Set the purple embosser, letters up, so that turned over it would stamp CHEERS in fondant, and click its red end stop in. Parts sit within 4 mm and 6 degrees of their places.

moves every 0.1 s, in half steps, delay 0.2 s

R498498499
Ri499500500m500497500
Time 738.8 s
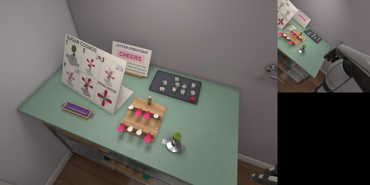C551 R570609249500600500527500596136t521485675i530648677m506649678r482650673l460647646e468556186

Ri497500500m500473498r500485502l500497502
Ri494500500m501438479r501441491l502469509
Ri493500499m502425446r502417458l509424494
Rm503448440r503434425l510416453
Rm502480460r502472437l506450436
Rl501488454
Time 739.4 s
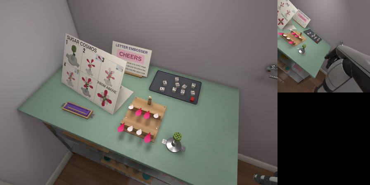C551 R570609249499600500527500596108t521484675i524647677m507582651r483585658l464604654e468556186

Rm500499492r501500493l500502481
Rm500500494r500500497
R500500500l501501496 B503503499
B511509496
B523517492
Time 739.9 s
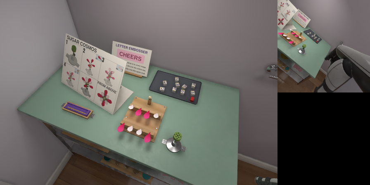C551 R570609249499600500527500596097t521484675i522643678m509562607r486557595l469555587e468556186

B533525488
B541532486
B547536484
B548537483
B547536483
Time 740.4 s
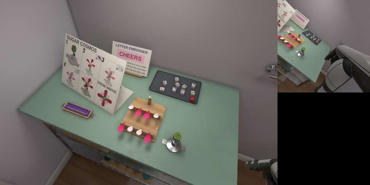C551 R567609261499600501530500595097t521484675i522643678m509562606r486557593l470555585e462556202

B543533485
B538529486
B529523489
B517514494
hold
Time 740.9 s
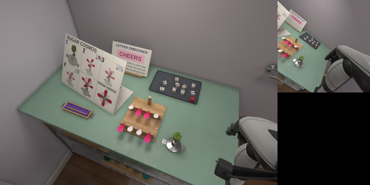C551 R561609284500600500535500593097t521484675i522643678m509562606r486557593l470555585e453556230

hold
hold
hold
hold
hold
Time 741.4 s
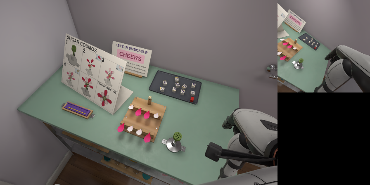C551 R560609287500600500537500593097t521484675i522643678m509562606r486557593l470555585e452556235

hold
R496504507500502500500t500503501i500499500
R496508518500504500500t500509501i500493500
R492516534500508500500t500511501i500492499
R488526550500514500500t500512500i500492499
R483536570501520498500t500512500i500491499
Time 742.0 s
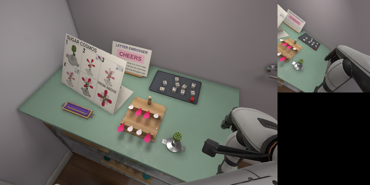C551 R559610289499600500538500593090t522488676i522639679m509562606r486557593l470555585e451556235

R481540582501526498500t500512500i500488500
R478544592501530498500t500513500i500487500
R478546592502532496500t500512500i500487500
R478546592502532496500t500511500i500488500
R479544590502532496500t500510500i500488500
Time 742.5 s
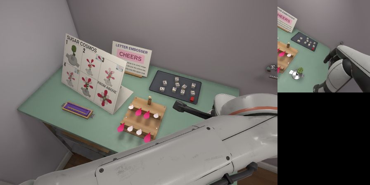C551 R555620308498600499556502583061t522509677i522620678m509562606r486557593l470555585e448556235

R478546592504534497500t500510500i500488500
R480542589504534497500t500510500i500495500
R479544586502534496500t500510500i500496500
R480544589502536496500t500499500
R479544590501536498500t501512498i501483497m500500497r500501498l500501498
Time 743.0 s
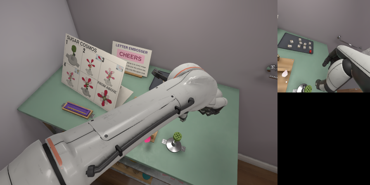C551 R550632332498600500579501562035t522526677i522603678m509562606r486557593l470555585e451556239

R480546593501536498500t500504500i499498500m500501500r500500501l501500500
R480548593501536498500t501513498i501491498m500500499r500500499l501500499
R478548592501536498500t499498501i499506501m500500502r500500501l500500501
R478548592501536498500m500500501
R478550592501536498500
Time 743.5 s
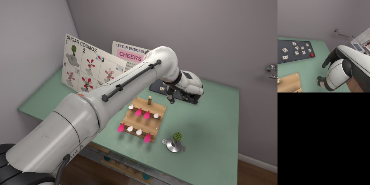C551 R544645357499600500595501532020t522537676i522594677m509562604r486557593l470556584e460560256

R480550593501534498500r500500501
R481548591501532498500
R480550589502530501500
R481548582502526501500
R483544574500522500500
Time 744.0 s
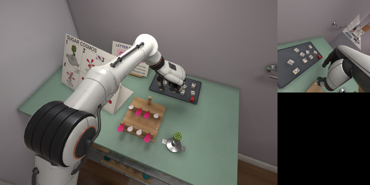C551 R539659382500600500600500498025t521534677i522598678m509562606r486557594l469556585e467574284

R485538562500518500500
R490528542502512501500
R495518524503506499500
R498510513503502499500
hold
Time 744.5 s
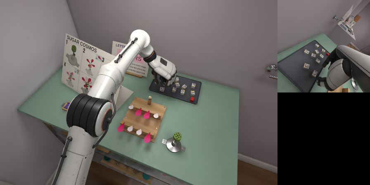C551 R534670401500600499598500478025t521534677i522598678m509562606r486557594l469556585e469597305

hold
hold
hold
hold
hold
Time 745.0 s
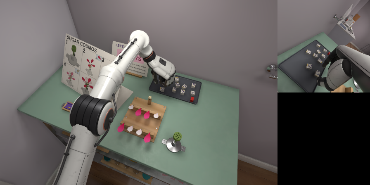C551 R534672402500600500597500477025t521534677i522598678m509562606r486557594l469556585e469599306

R500496496
hold
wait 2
R502504496
R504512497
R506524496
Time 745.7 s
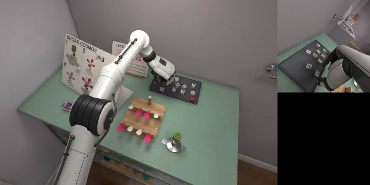C551 R534671402500600500597500477025t521534677i522598678m509562606r486557594l469556585e469598306

R506534496500502500500
R506536496
R504532497500500500500
R502522496
R499514497
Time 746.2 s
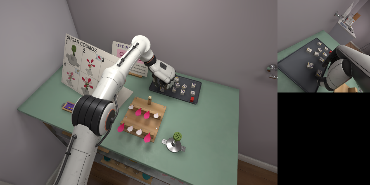C551 R536679402500600500597500476025t521534677i522598678m509562606r486557594l469556585e470601307

R499506497
hold
hold
R501498498t500504500i500499500
Rt500509500i500493500
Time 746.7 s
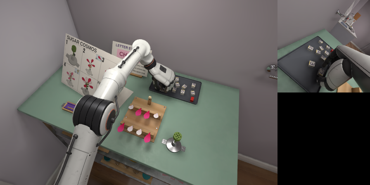C551 R536683402500600500597500477025t521534677i522598678m509562606r486557594l469556585e470601307

Rt500513500i500490501
Rt500512500i500489500
Rt500506500i501489500
Rt500502499i500496499m500500499r500500499l501500499
Rt501505497i501494497m500499495r500500496l501501496
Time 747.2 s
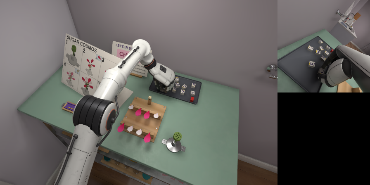C551 R536683402500600500597500477009t521546677i522590679m509562605r486557594l469556585e470601307

Rt501507497
Rt501511498i501492498m500500495r500500496l501501496
Rm500500495r500500496l501501497
Rt500509499r500501496l500501497
R499496497i501491498m500500496r500501496l500501497
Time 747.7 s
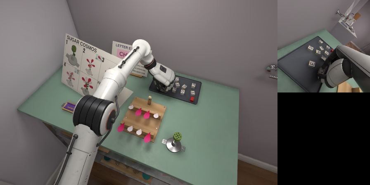C551 R536683402500600500597500477008t522546677i522589678m509562600r486557589l470557580e470601307

R499488497m500500496r500501496l500501497
R499478497
R500458496500496500500m500501497r500502498l500500498
R498440490500492500500
R491424473500486500500r499502498
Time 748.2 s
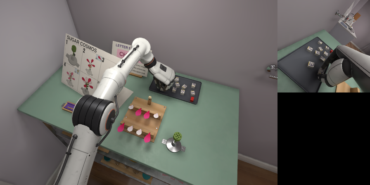C551 R536680402500600500597500477008t521546677i522589679m509562593r486558583l469559576e470600307

R481418457500480500500
R471422441500476500500
R462434432500474500500
R452448427499474502500
R440456423497470501500
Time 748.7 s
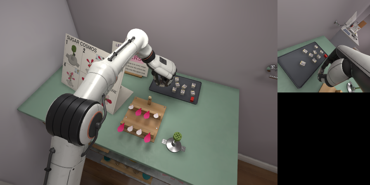C551 R531660392500600500600500494008t521546677i522588679m509563592r485560581l469559574e466582293

R429468422498468499500
R421478425500468500500
R416490431499468502500
R411496436496466503500
R408504443496466503500
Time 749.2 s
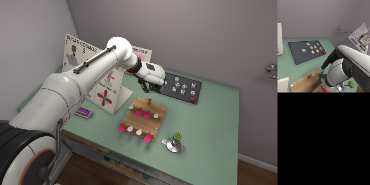C551 R513651372501600501597499524008t521546677i522588679m509563592r485560581l469559574e455562265

R403510447499464502500
R401516457499464502500
R400520463498464504500
R400522472498466504500
R399526478498466504500
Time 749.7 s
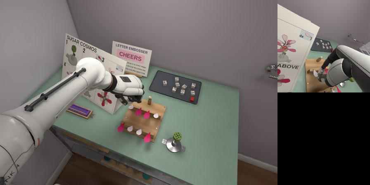C551 R487654358502600501584498554008t521546677i522588679m509563592r485560581l469559574e447556240

R397528487498466504500
R396530493498466504500
R396532502498468504500t502509497
R397532509500470504500
R398534516500470504500
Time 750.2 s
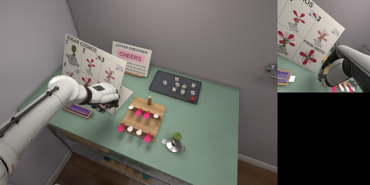C551 R459661353502600500563499578008t521546677i522588679m509563592r485560581l469559574e446556229

R404532521501472503500
R418530526499478502500
R435524528500482504500
R458518521500488504500
R478514513501494503500
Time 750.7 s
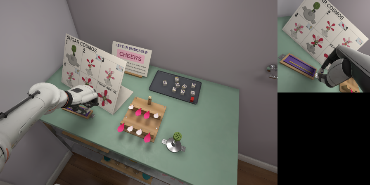C551 R434670358502600500542500591008t522546677i522589679m509563592r485560581l469559574e445556236

R489506508
hold
R502498501
hold
hold
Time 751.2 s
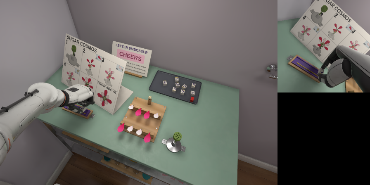C551 R429673360501600500538500592008t522546677i522589679m509563592r485560581l469559574e444556241

R501498498
R501500498
R500504500500498500500
R502512501
R502518501
R500520500
R500516500502498501500
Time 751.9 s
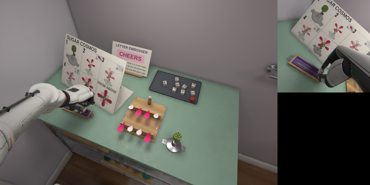C551 R430674361500600500537500593008t522546677i522589679m509563592r485560581l469559574e444556242

R501510498
R503504499
hold
hold
Rt500509498
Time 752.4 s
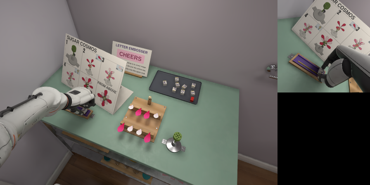C551 R429678361500600500537500593008t522546677i522589679m509563592r485560581l469559574e443557244

R501500498
R501504498
R502510496
R504510497
R506508496
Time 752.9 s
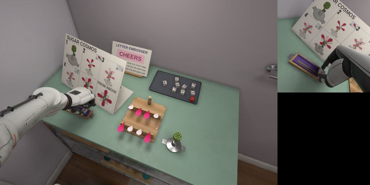C551 R429679361500600500537500593008t521546677i522589679m509563592r485560581l469559574e443557244

R509504496
Rt500505499i500495499
R506500496t500501500i500499500
Rt500499500i500501500
Rt500499500i500502500
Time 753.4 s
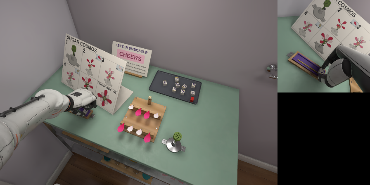C551 R431680361500600501537500593009t521546677i522589679m509563592r485560581l469559574e443557245

Rt500498500i500502500
Rt500498500i500503500
Rt500493499i500506499m500500503r500499502l500499502
Rt500494499i500504499m500497506r501497505l501498505
Rt500496500m500496506r501496506l500500505
Rm500498506r500499508l500501504
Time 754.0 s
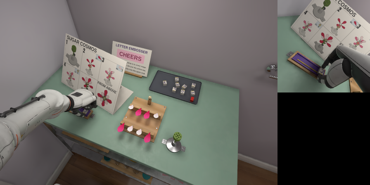C551 R431681360500600500537500593015t521541677i522593678m509563593r485560582l469558575e443557245

Rl500500502
Rm500500503r500501505l501500502
Rt500501500m499501503
Ri499499500l500499502
Rm500501502
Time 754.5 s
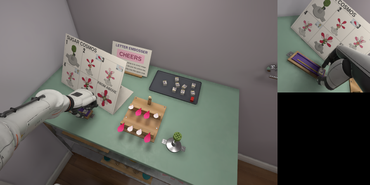C551 R431681360500600500537500593019t521537677i522596678m509559601r486557592l469557581e443557245

R501496498m500501502l500499501
R501486498i500499500l501499501
R501470498t500503500i500496500m500502502l501499502
R505450498500504500500t501508498i501493498m500501500r500500499l501499500
R515432496500512500500t500502500i500499500m500501501r499500500l501500501
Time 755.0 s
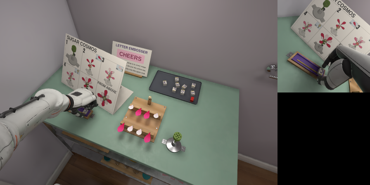C551 R431679360500600500537500593019t521538677i521596678m509561604r486557594l469556584e443557244

R535420493498520499500t500505499i500496499l501500500
R558418491498524499500t501514497i502486497m500500497r500500497l500501497
R580426493499528502500t500499500i500501500m500500501r501500500l500500501
R596438496499532502500t499493502i499506502r500500501l500500501
R603454500498534499500t499490502
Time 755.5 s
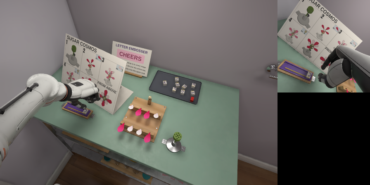C551 R440660359500600501551499586000t522551675i523583676m509562603r486557592l470556583e445556235

R608464503499536497500
R611474506499538497500
R613480507499538497500
R614488510499538497500
R616494513499540497500
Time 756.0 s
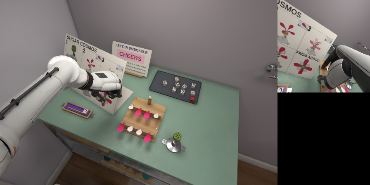C551 R468649361498600501576501565015t521541677i522592678m509562606r486557594l470556584e446556234

R614500517499540497500
R612504518500538496500
R614508519500536496500
R613512521500536496500
R612514522500536496500
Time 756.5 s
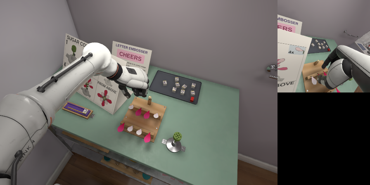C551 R498649365498600500594502535015t521541677i522592678m509562606r486557594l470556584e448557248

R610516526499534497500
R610520526499532497500
R607522527500526496500
R606524529502520496500
R606526533502514496500
